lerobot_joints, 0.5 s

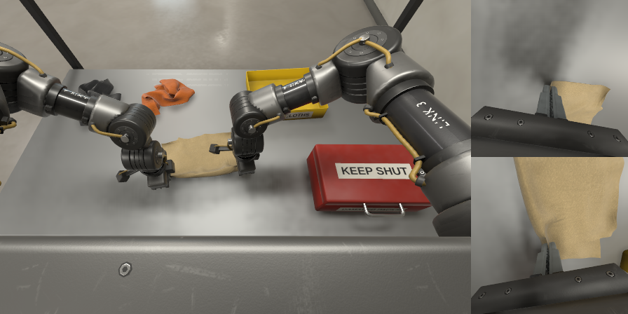R joints 82 0 -118 99 -62 -22 87, 445 -20 28, 17 4 -98, 97 18 17, 3. L joints 83 29 -124 122 -61 -34 -81, 400 226 28, 17 3 -99, 97 17 17, 3. Torso joints 798. Base. Head 0 61. Camera 116 0 675, 48 0 -87, 0 -100 0
{"right_j1.pos": 82.4, "right_j2.pos": 0.0, "right_j3.pos": -118.3, "right_j4.pos": 98.5, "right_j5.pos": -62.2, "right_j6.pos": -21.6, "right_j7.pos": 86.9, "right_grip.pos": 2, "left_j1.pos": 83.2, "left_j2.pos": 28.6, "left_j3.pos": -124.4, "left_j4.pos": 121.6, "left_j5.pos": -61.2, "left_j6.pos": -33.9, "left_j7.pos": -80.8, "left_grip.pos": 2, "t1.pos": 797.7, "forward.pos": 0.0, "left.pos": 0.0, "turn_left.pos": 0.0, "pan.pos": 0.1, "tilt.pos": 61.0}

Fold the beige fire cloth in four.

{"right_j1.pos": 81.9, "right_j2.pos": -0.1, "right_j3.pos": -118.6, "right_j4.pos": 98.6, "right_j5.pos": -62.1, "right_j6.pos": -22.1, "right_j7.pos": 87.0, "right_grip.pos": 0, "left_j1.pos": 82.0, "left_j2.pos": 28.9, "left_j3.pos": -123.8, "left_j4.pos": 121.5, "left_j5.pos": -61.6, "left_j6.pos": -34.7, "left_j7.pos": -81.0, "left_grip.pos": 0, "t1.pos": 797.8, "forward.pos": -0.1, "left.pos": 0.0, "turn_left.pos": 0.0, "pan.pos": 0.0, "tilt.pos": 61.0}
